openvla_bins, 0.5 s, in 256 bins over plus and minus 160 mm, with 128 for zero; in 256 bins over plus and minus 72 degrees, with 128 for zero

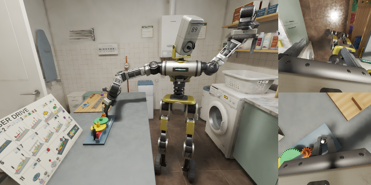R -246 132 1001, -41 78 47, 41 -30 86, 16. L 599 -243 802, 3 95 31, -95 -7 30, 110. Base. Camera 507, -3 -95 -32

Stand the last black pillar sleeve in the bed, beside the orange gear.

128 128 128 128 128 128 124 128 128 128 128 128 128 255 128 128 128
